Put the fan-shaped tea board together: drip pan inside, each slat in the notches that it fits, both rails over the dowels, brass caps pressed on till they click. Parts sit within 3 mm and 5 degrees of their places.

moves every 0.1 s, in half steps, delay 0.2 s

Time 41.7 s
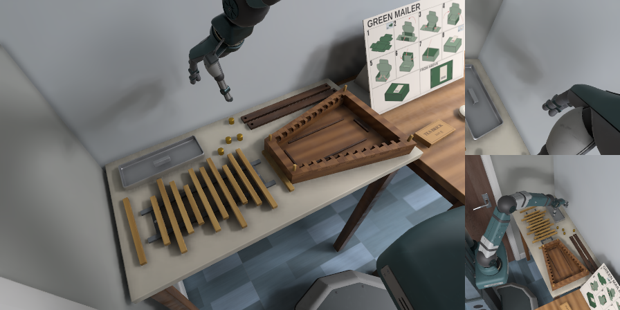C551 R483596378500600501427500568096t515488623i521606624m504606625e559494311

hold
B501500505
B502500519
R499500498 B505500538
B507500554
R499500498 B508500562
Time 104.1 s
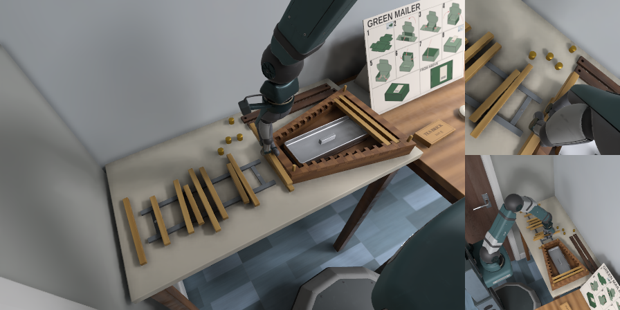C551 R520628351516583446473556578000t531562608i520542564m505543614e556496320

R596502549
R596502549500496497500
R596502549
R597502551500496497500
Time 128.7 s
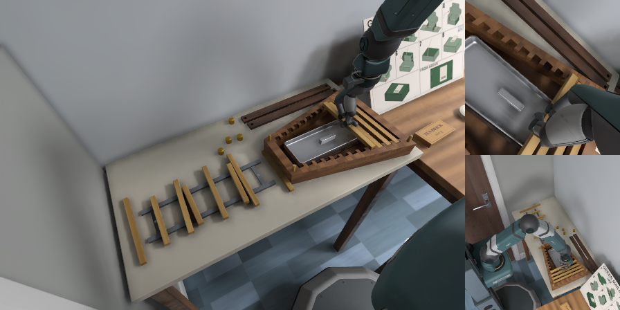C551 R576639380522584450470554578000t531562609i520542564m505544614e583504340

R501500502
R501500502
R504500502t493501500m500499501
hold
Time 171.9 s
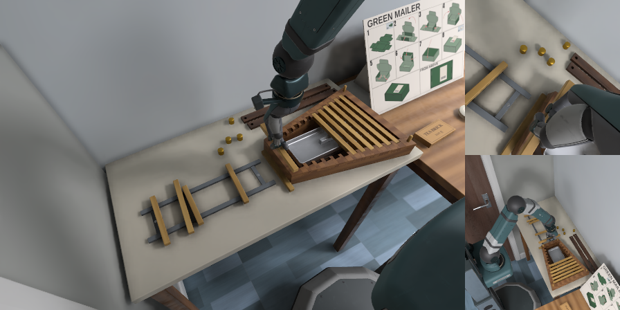C551 R526630356518583447470556578000t530562608i520542564m505541613e557497322

R593500544
R588500541500498497500
R575500537499498498500
R564502531
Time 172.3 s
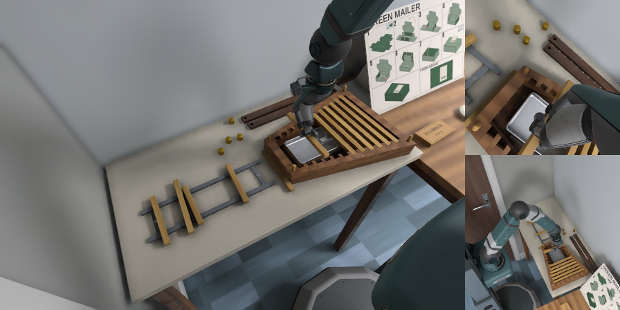C551 R548630366520583448469556577000t530562608i520542564m505541613e569496328

R547514521
R532524514
R516528508500498500500
R505524504
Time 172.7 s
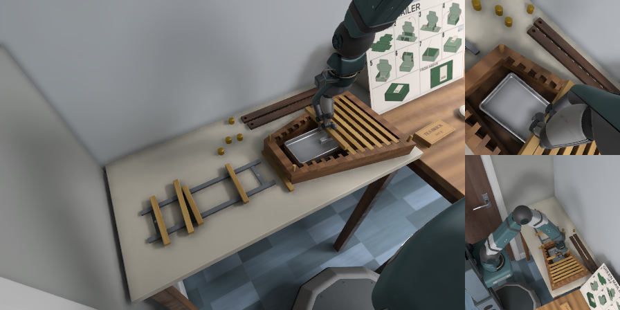C551 R558632371521583448469556577000t530562608i520542564m505541613e574498333

R501514502
R500504500
hold
hold
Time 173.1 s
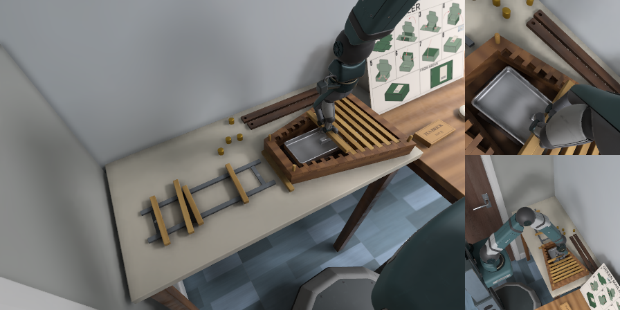C551 R559636372522583448469556577000t530562608i520542564m505541613e574500335

R500504500503500500500
R498508501
R498510501503500500500
R498510501
hold
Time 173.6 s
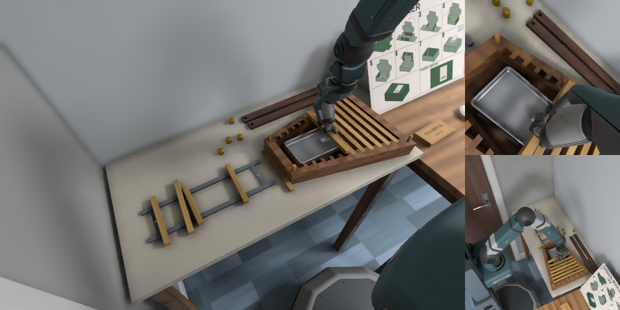C551 R559637372521583449469555577000t530562608i520542564m505541613e574501335

hold
hold
R502506499
R502508499
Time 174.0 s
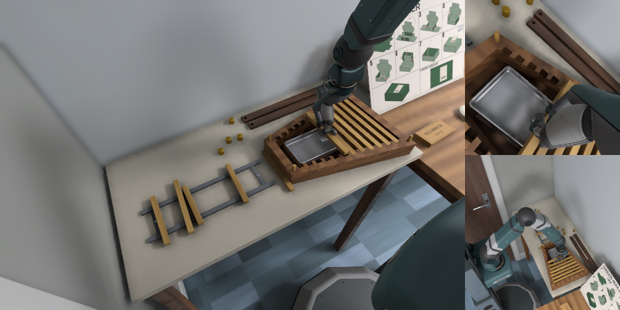C551 R559638372521584450468554578000t530562608i520542564m505541613e574501336

R502508499
R502504499
R502502499
R500502500497500500500
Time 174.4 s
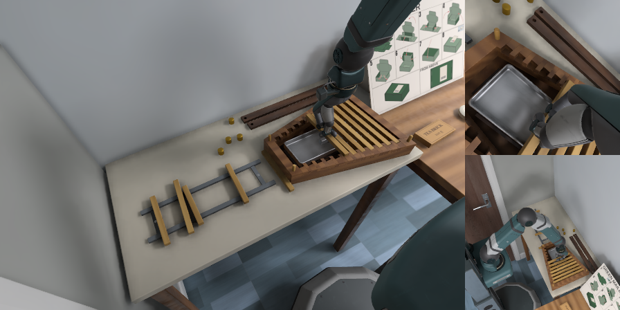C551 R559639372521584450469555578000t530562608i520542564m505541613e574502337

R500502500496500498500
hold
R501500502
R504500502
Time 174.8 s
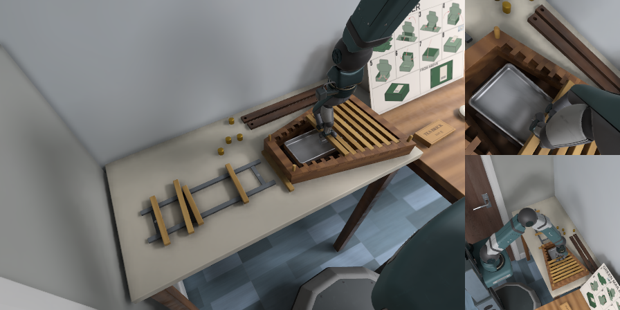C551 R559640372522583448469556577000t530562608i520542564m505541613e573503337

hold
hold
Rt502501499
hold
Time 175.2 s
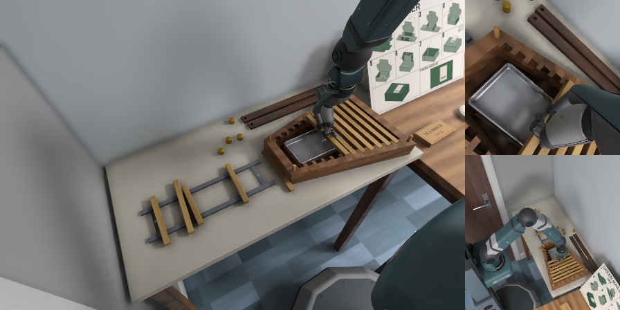C551 R559640372522583448469556577000t530562608i520542564m505541613e574503337

Rt502501499
Rt502501499
hold
hold
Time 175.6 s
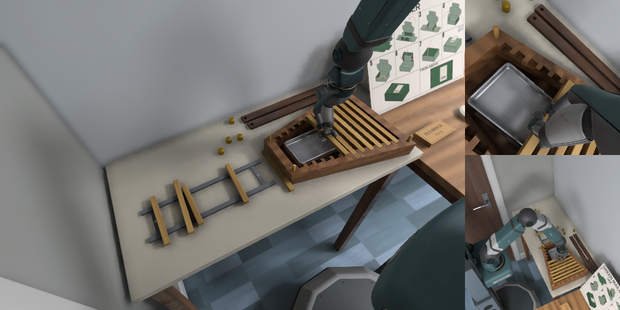C551 R560640372522583448469556577000t533561607i520542564m505541613e574503337

Rt501500500
Rt501500499
hold
hold
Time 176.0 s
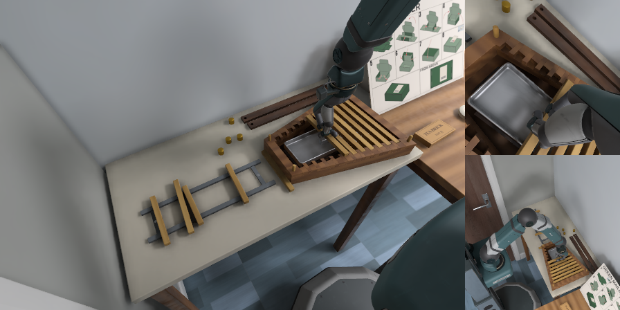C551 R560640372522583448469556577000t535562607i520542564m505541613e574503337

Rt499500500
Rt500501500
hold
Rt501500500
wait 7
R500486500
R496470498
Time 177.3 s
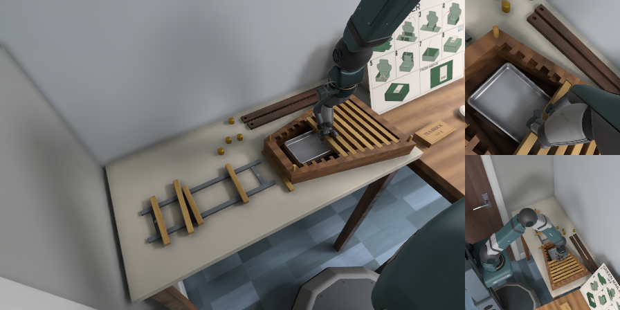C551 R560640372522583448469556577000t535562606i520542564m505541613e574503337

R481460491
R464464481
R443478474498500501500
R424492466
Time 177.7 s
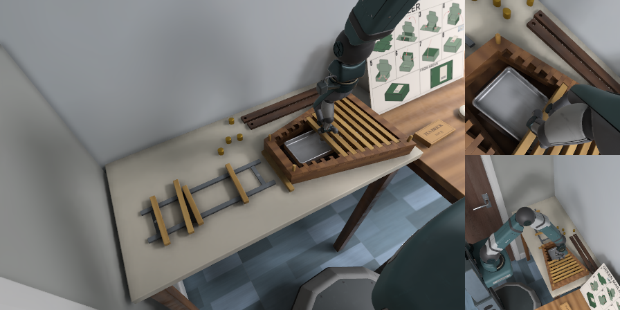C551 R558635371522583448469556577000t535562606i520542564m505541613e574499334

R412498459
R407500456
R403500453501500502500
R403502453
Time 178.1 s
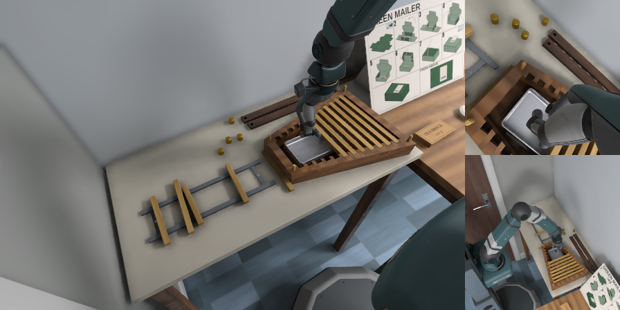C551 R544632365521583448468556576000t536562606i520542564m505541613e566497329

R403502453500500503500
R402504455
R402506455
R403508453
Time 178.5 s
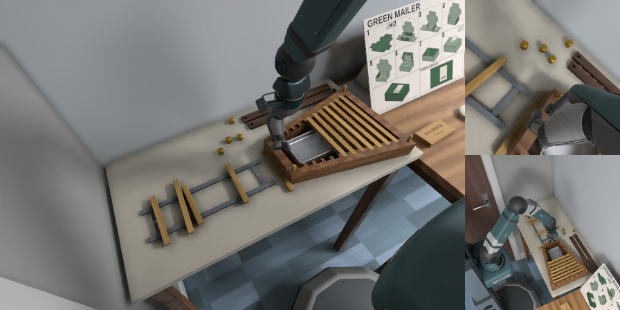C551 R521632353520583448467556576000t536562606i520542564m505541613e553499322

R403510453
R403510453500500503500
R404510455
R404512455
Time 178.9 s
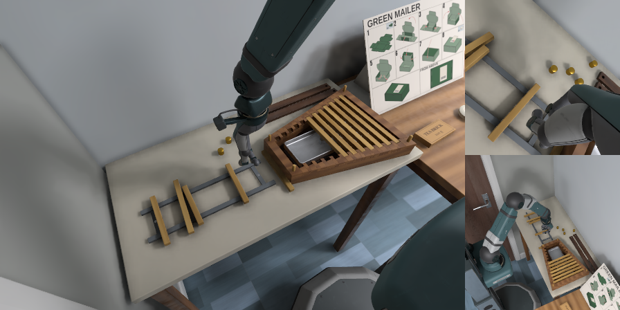C551 R503634345520583447467556576000t536562606i520542564m505541613e545503318

R407512456
R411510458500500503500
R422508462
R432508467
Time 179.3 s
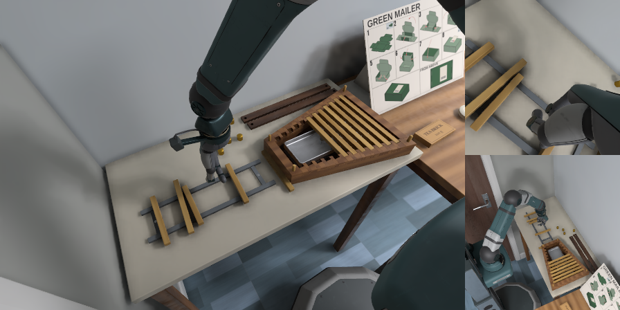C551 R480636334519582447466556575000t536562606i520542564m505541613e532511311

R442508473
R451510476
R463508482
R477506489
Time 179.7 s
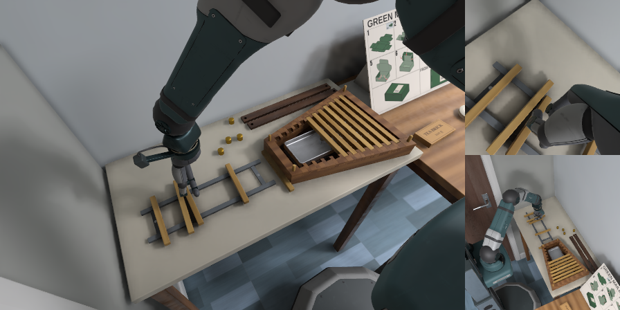C551 R466638328519582447466556575000t536562606i520542564m505541613e526517308

R488502494
R496502498
hold
hold
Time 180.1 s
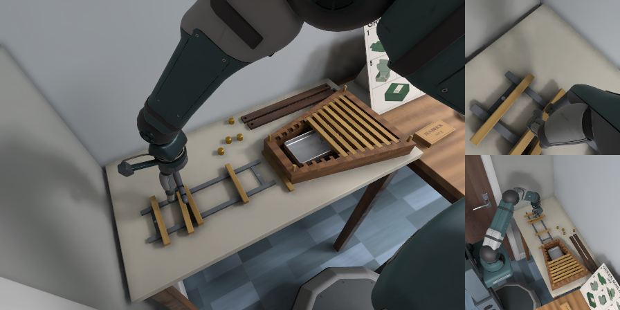C551 R462639325519582447466556575000t536562606i520542564m505541613e524519307

Rm500506505
hold
Rm500505505
Rm500503503
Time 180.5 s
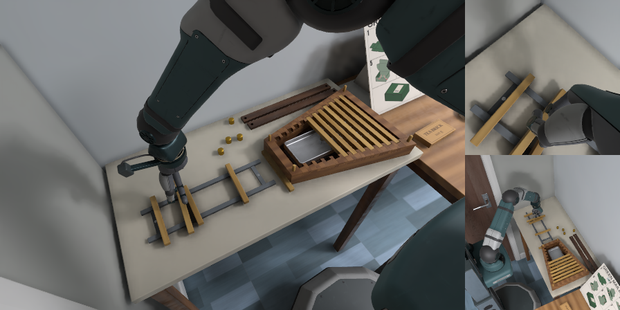C551 R462639325518583447466556575000t536562606i520542564m505544616e524519307

hold
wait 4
R500506500498500497500
R498512501497502492500
R498514501496502491500
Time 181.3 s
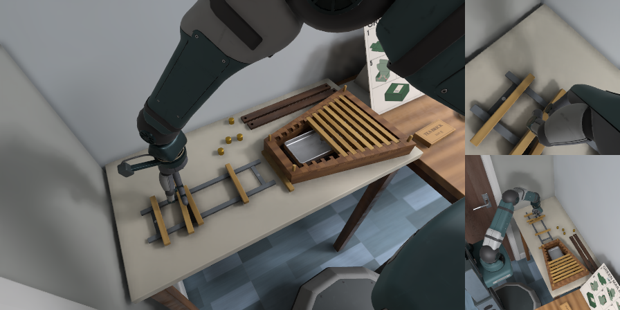C551 R462639325519582447466556575000t536562606i520542564m505548620e524520307

R500512503
R501512502498502497500
R500512500
R496512498500500500500
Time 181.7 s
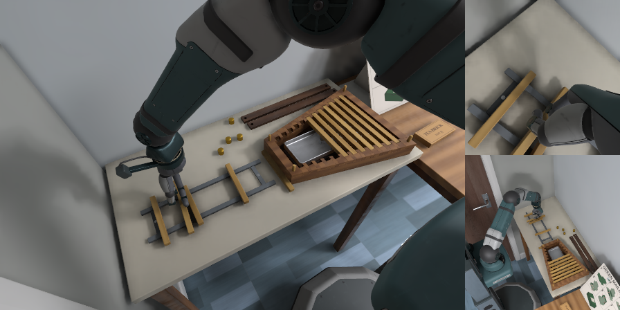C551 R461642326522580445469560574000t536562606i520542564m505548620e522523308

R493508497
R489504495m499501500
R488498494m499502501
R492484496m499504503
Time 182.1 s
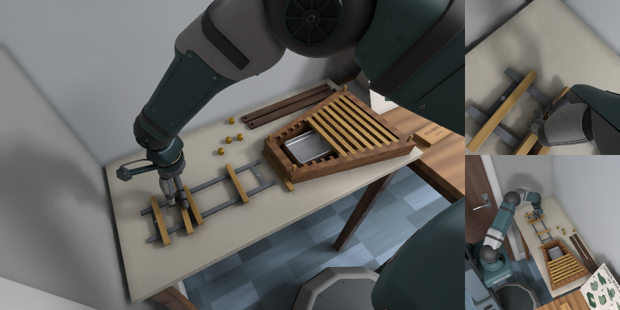C551 R461644325522580444470560574000t536562606i520542564m505547619e521525308

R497468500m499505504
R500464500m500501501
R500470500m501499499
R500484500m501498498
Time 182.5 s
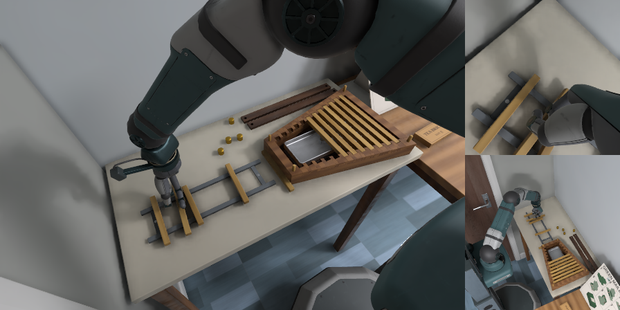C551 R459640325522580444470560574000t536562606i520542564m504551622e522522307

Rm500498499
Rm500499499
hold
R500502500
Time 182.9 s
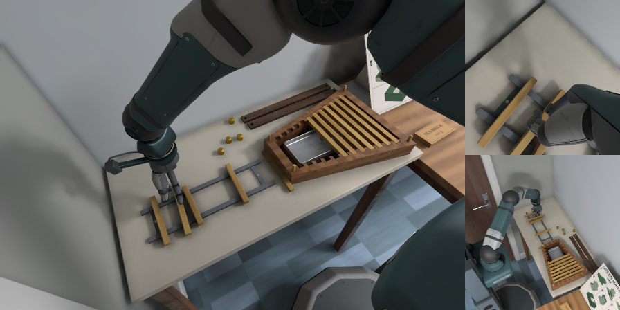C551 R459637325522580444470560574000t536562606i520542564m504549620e523521307

R503512500
R506522501500502500500
R507524503
R507518503
R506516501
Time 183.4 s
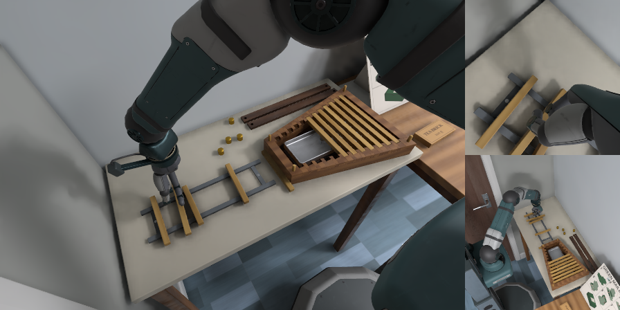C551 R460640325522580444471560574000t536562606i520542564m505548620e522523307

R502514499
R499512498
R497508500
R494502499
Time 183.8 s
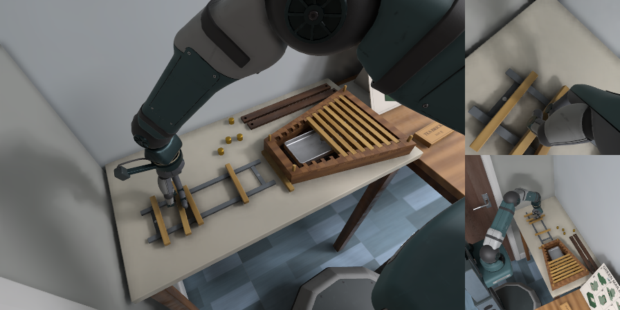C551 R461643325522580444471560574000t536562606i520542564m505548620e521524308

R493494497
R493480497
R497466500
R500466500
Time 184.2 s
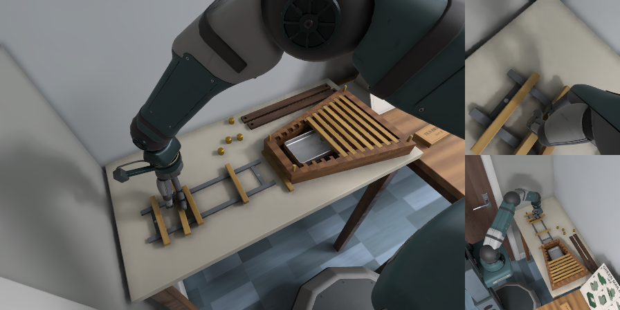C551 R460644325522580444471560574000t536562606i520542564m505548620e521525308

R502474499
R500486500
hold
hold
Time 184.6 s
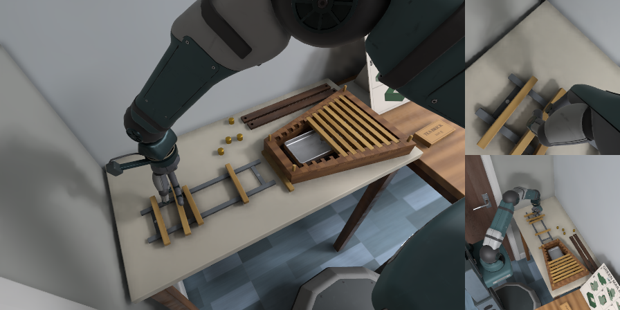C551 R459637324522580444471560574000t536562606i520542564m505548620e522521307

hold
Rm500495495
hold
Rm501495496
Rm501497496
